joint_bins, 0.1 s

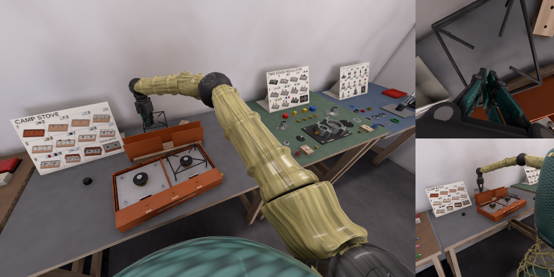R joints 101 1 59 49 -61 -75 -101, 961 85 127, 0 1 -100, -62 -78 -1, 5. Torso joints 678. Base. Head -18 43. Camera 130 -26 692, 70 -23 -68, -31 -95 0

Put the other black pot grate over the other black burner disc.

135 128 129 132 131 125 145 0 128 128 128 128 128 128
